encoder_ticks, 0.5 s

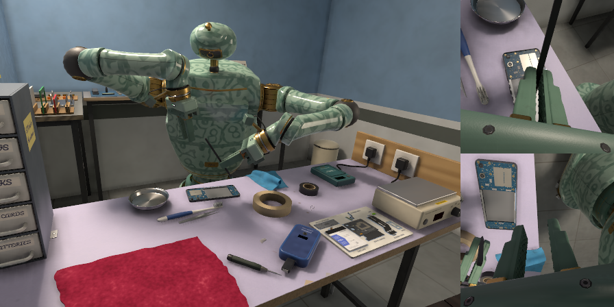R joints 134 35 -96 114 -88 96 -74, 450 -80 173, -11 19 -97, -84 -54 -1, 24. L joints 108 44 -93 106 -63 55 -73, 511 30 109, -15 -80 -57, -98 19 -1, 5. Torso joints 140. Base. Camera 1277 -29 419, -94 9 -34, 8 100 5
3575,2446,958,3347,1043,3141,1202,24,3277,2550,990,3257,1329,2679,1218,5,140,0,0,2048

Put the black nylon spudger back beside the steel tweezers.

3682,2550,886,3485,983,3234,657,24,3548,2284,802,3105,1108,2867,1572,5,139,0,0,2048
